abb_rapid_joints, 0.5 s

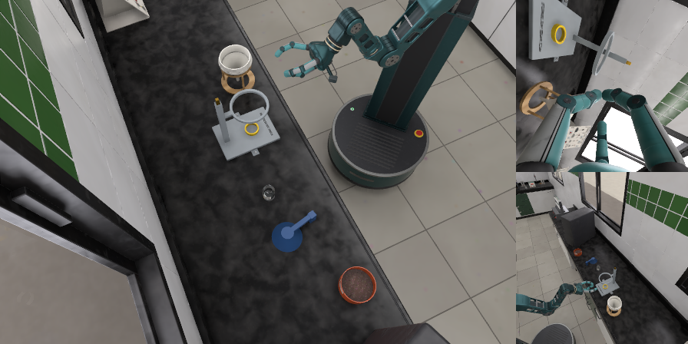R joints 47 22 124 8 -108 4, 468 -380 213, 73 -65 -21, 7 -24 97, 38, tips 0 -9 152, 8 4 152, -55 32 152. Torso joints 702. Base. Camera 1223 -76 1227, -35 -21 -91, -44 90 -4
MoveAbsJ [47.1,21.8,123.8,8.4,-108.0,3.8], vmax, fine, tool0;
g_MoveTo 37.6;
Set_thumb [0.0,-8.7,152.5];
Set_index [7.8,4.5,152.5];
Set_middle [-55.1,31.8,152.2];
Set_torso [702.3];
Set_base [0.0,0.0,0.0];

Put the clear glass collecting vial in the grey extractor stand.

MoveAbsJ [46.9,21.8,123.6,8.2,-107.9,3.8], vmax, fine, tool0;
g_MoveTo 37.1;
Set_thumb [0.0,-8.4,152.7];
Set_index [6.7,4.0,152.0];
Set_middle [-55.2,31.9,152.2];
Set_base [101.1,1.4,1.8];
